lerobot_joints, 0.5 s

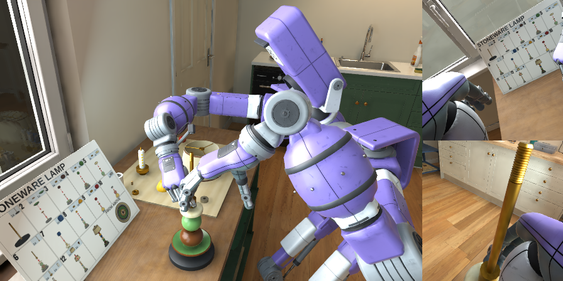R joints 122 35 -88 91 121 -63 -14, 482 2 199, -37 11 -92, 32 95 -1, 19, tips 15 30 124, 24 65 125, 6 64 125, -10 40 64. L joints 111 55 -36 109 83 -102 22, 493 229 362, 0 0 -100, -91 42 0, 96, tips 15 12 123, 21 -106 124, 4 -106 125, -13 -107 122. Torso joints 373. Base. Camera 675 669 722, -31 -84 -44, -94 34 3
{"right_j1.pos": 121.6, "right_j2.pos": 34.7, "right_j3.pos": -88.0, "right_j4.pos": 91.0, "right_j5.pos": 121.4, "right_j6.pos": -62.6, "right_j7.pos": -14.3, "right_grip.pos": 20, "right_thumb_x.pos": 14.5, "right_thumb_y.pos": 30.2, "right_thumb_z.pos": 123.7, "right_index_x.pos": 23.7, "right_index_y.pos": 64.9, "right_index_z.pos": 125.0, "right_middle_x.pos": 6.2, "right_middle_y.pos": 63.9, "right_middle_z.pos": 124.7, "right_ring_x.pos": -10.2, "right_ring_y.pos": 40.0, "right_ring_z.pos": 63.5, "left_j1.pos": 111.5, "left_j2.pos": 54.8, "left_j3.pos": -36.3, "left_j4.pos": 109.0, "left_j5.pos": 83.3, "left_j6.pos": -101.8, "left_j7.pos": 22.4, "left_grip.pos": 100, "left_thumb_x.pos": 15.1, "left_thumb_y.pos": 12.0, "left_thumb_z.pos": 123.1, "left_index_x.pos": 21.1, "left_index_y.pos": -105.7, "left_index_z.pos": 124.2, "left_middle_x.pos": 4.0, "left_middle_y.pos": -106.2, "left_middle_z.pos": 125.3, "left_ring_x.pos": -12.5, "left_ring_y.pos": -106.9, "left_ring_z.pos": 121.5, "t1.pos": 373.3, "forward.pos": 0.0, "left.pos": 0.0, "turn_left.pos": 0.0}

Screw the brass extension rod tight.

{"right_j1.pos": 136.7, "right_j2.pos": 43.6, "right_j3.pos": -105.7, "right_j4.pos": 117.3, "right_j5.pos": 82.3, "right_j6.pos": -40.4, "right_j7.pos": 58.9, "right_grip.pos": 4, "right_thumb_x.pos": 16.7, "right_thumb_y.pos": 42.4, "right_thumb_z.pos": 120.4, "right_index_x.pos": 22.6, "right_index_y.pos": 56.9, "right_index_z.pos": 123.0, "right_middle_x.pos": 6.1, "right_middle_y.pos": 58.4, "right_middle_z.pos": 122.8, "right_ring_x.pos": -10.2, "right_ring_y.pos": 41.0, "right_ring_z.pos": 57.9, "left_j1.pos": 111.6, "left_j2.pos": 54.8, "left_j3.pos": -36.4, "left_j4.pos": 108.9, "left_j5.pos": 83.2, "left_j6.pos": -101.9, "left_j7.pos": 22.3, "left_grip.pos": 100, "left_thumb_x.pos": 15.1, "left_thumb_y.pos": 12.0, "left_thumb_z.pos": 123.1, "left_index_x.pos": 21.1, "left_index_y.pos": -105.7, "left_index_z.pos": 124.2, "left_middle_x.pos": 4.0, "left_middle_y.pos": -106.2, "left_middle_z.pos": 125.3, "left_ring_x.pos": -12.5, "left_ring_y.pos": -106.9, "left_ring_z.pos": 121.5, "t1.pos": 372.7, "forward.pos": 0.0, "left.pos": 0.1, "turn_left.pos": 0.0}
